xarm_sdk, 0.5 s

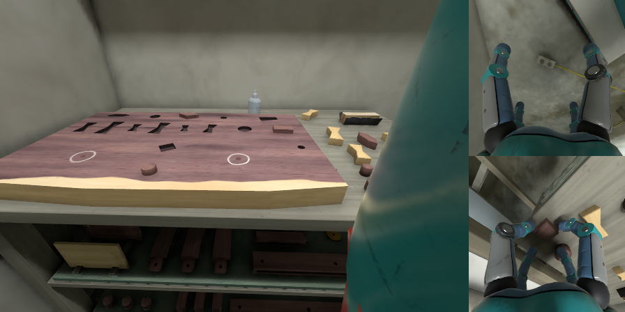R -102 -553 843, -1 -1 -100, 60 -80 0, 53, tips 0 -33 123, 33 0 123, 0 34 123, -33 0 123. L 44 375 378, 0 0 -100, 0 -100 0, 126, tips 0 73 123, 73 0 123, 0 -73 123, -73 0 123. Base. Head -52 30. Camera 131 -71 1039, 53 -68 -50, -79 -61 0
right.set_servo_cartesian([-102.4, -552.6, 843.4, 179.9, 0.5, 36.9])
right.set_gripper_position(359)
right.move_thumb(0.0, -33.1, 123.2)
right.move_index(33.1, 0.0, 123.0)
right.move_middle(0.0, 33.6, 122.9)
right.move_ring(-33.1, 0.0, 122.9)
left.set_servo_cartesian([44.2, 375.0, 378.4, 180.0, 0.0, -0.1])
left.set_gripper_position(850)
left.move_thumb(0.0, 72.7, 123.1)
left.move_index(72.8, 0.0, 123.1)
left.move_middle(0.0, -72.8, 123.1)
left.move_ring(-72.8, 0.0, 123.1)
base.move(0.0, 0.0, 0.0)
head.move(-52.1, 30.2)

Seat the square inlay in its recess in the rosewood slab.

right.set_servo_cartesian([-101.8, -551.9, 820.2, 180.4, 1.0, 35.9])
right.set_gripper_position(252)
right.move_thumb(0.0, -23.4, 123.2)
right.move_index(23.8, 0.0, 123.0)
right.move_middle(0.0, 26.2, 122.8)
right.move_ring(-25.8, 0.0, 122.9)
left.set_servo_cartesian([44.5, 374.8, 378.4, 179.9, 0.0, -0.1])
base.move(0.0, -0.2, 0.0)
